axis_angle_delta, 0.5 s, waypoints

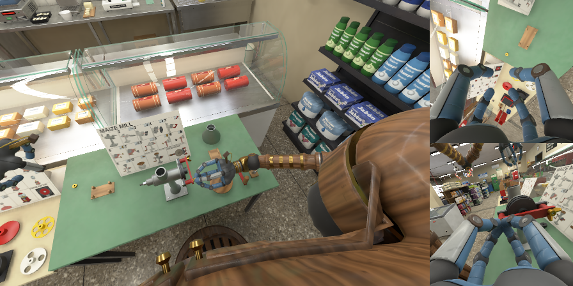R 397 -46 189, 1 100 0, 52 -1 -86, 4, tips 0 -13 176, 13 -1 175, 6 11 175, -8 0 173. L 564 518 385, 37 21 -91, -35 -87 -34, 56, tips 0 38 179, 38 0 179, 0 -38 179, -38 0 179. Base. Camera 101 -24 900, 53 -19 -82, -34 -94 0

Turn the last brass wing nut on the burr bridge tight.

right position: 0.3 -1.2 0.1; rotation: -0.02 -0.99 0.10 10.8; gripper: 4.2; thumb: 0.0 -1.9 0.3; index: 1.7 0.1 0.4; middle: -0.5 1.9 0.5; ring: -2.3 0.0 0.6
left position: 0.0 0.1 -0.1; gripper: 5.6; thumb: 0.0 0.0 0.0; index: 0.0 0.0 0.0; middle: 0.0 0.0 0.0; ring: 0.0 0.0 0.0
base: 0.0 0.0 0.0
